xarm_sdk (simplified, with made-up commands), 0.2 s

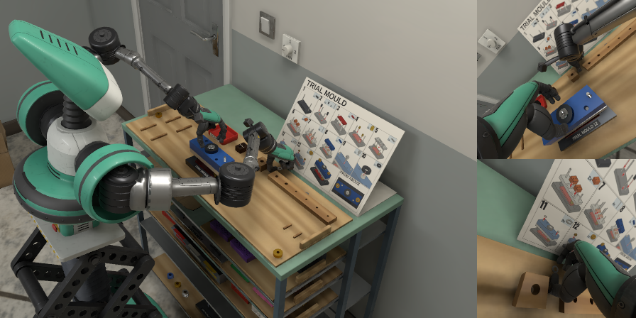R 665 -130 4, 1 0 -100, 96 -27 1, 11, tips 17 28 106, 18 65 107, 6 43 74, -10 40 66, -22 39 59. L 468 0 142, 1 1 -100, -100 9 -1, 52, tips 15 -13 124, 24 -80 125, 6 -81 126, -10 -40 66, -22 -39 59. Base. Camera -306 -1141 1121, 49 63 -61, 79 -61 0
right.set_servo_cartesian([665.2, -130.2, 4.3, 179.2, 0.1, 74.3])
right.set_gripper_position(98)
right.move_thumb(17.2, 28.4, 106.1)
right.move_index(17.5, 65.3, 107.4)
right.move_middle(6.3, 43.5, 74.1)
right.move_ring(-9.8, 40.3, 65.9)
right.move_little(-21.6, 39.0, 59.1)
left.set_servo_cartesian([467.8, 0.0, 141.8, -179.4, 0.7, -95.2])
left.set_gripper_position(459)
left.move_thumb(15.1, -13.3, 124.5)
left.move_index(24.2, -79.7, 125.4)
left.move_middle(6.2, -80.7, 125.6)
left.move_ring(-10.0, -40.5, 65.7)
left.move_little(-21.6, -39.5, 59.1)
base.move(0.0, 0.0, 0.0)

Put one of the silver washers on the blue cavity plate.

right.set_servo_cartesian([665.0, -130.3, 2.6, 179.3, 0.2, 74.3])
right.set_gripper_position(46)
right.move_thumb(17.2, 33.4, 106.1)
right.move_index(17.5, 60.3, 107.4)
right.move_middle(6.2, 43.5, 74.2)
right.move_ring(-9.8, 40.4, 66.1)
right.move_little(-21.5, 39.0, 59.1)
left.set_servo_cartesian([468.2, 0.0, 141.6, -179.5, 0.7, -95.2])
left.set_gripper_position(461)
left.move_thumb(15.1, -13.4, 124.5)
left.move_index(24.1, -79.9, 125.4)
left.move_ring(-10.0, -40.4, 65.3)
left.move_little(-21.4, -39.6, 59.1)
